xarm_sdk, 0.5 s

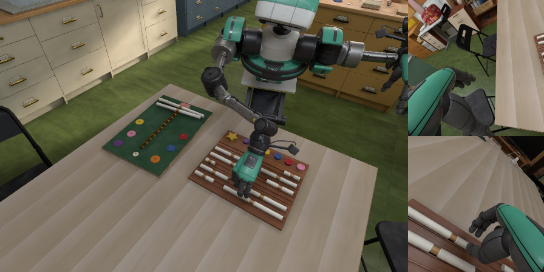R 739 -20 63, 8 -1 -100, 95 -30 8, 17, tips 15 30 124, 24 63 126, 7 62 126, -10 41 66, -21 39 60. L 454 366 318, 0 0 -100, -98 -18 0, 96, tips 15 12 123, 21 -106 124, 4 -106 125, -13 -107 122, -28 -104 102. Base. Camera 1214 -52 760, -69 -17 -70, -26 97 2
right.set_servo_cartesian([739.3, -20.2, 63.2, 175.2, -0.8, 72.6])
right.set_gripper_position(153)
right.move_thumb(14.8, 30.5, 124.2)
right.move_index(23.9, 63.2, 125.9)
right.move_middle(6.6, 62.4, 125.6)
right.move_ring(-10.3, 40.6, 65.7)
right.move_little(-21.4, 38.9, 59.5)
left.set_servo_cartesian([454.2, 366.5, 317.6, -180.0, -0.1, -79.4])
left.set_gripper_position(850)
left.move_thumb(15.1, 12.0, 123.1)
left.move_index(21.1, -105.7, 124.2)
left.move_middle(4.0, -106.2, 125.3)
left.move_ring(-12.5, -106.9, 121.5)
left.move_little(-28.1, -104.4, 102.2)
base.move(0.0, 0.0, 0.0)

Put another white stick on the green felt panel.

right.set_servo_cartesian([740.3, -21.2, 38.3, 175.1, -0.8, 72.6])
right.set_gripper_position(173)
right.move_thumb(14.8, 29.5, 124.2)
right.move_index(23.8, 64.2, 124.9)
right.move_middle(6.6, 64.4, 124.6)
right.move_ring(-10.3, 40.7, 65.6)
right.move_little(-21.0, 38.8, 59.6)
left.set_servo_cartesian([454.0, 366.4, 317.8, -179.9, -0.1, -79.4])
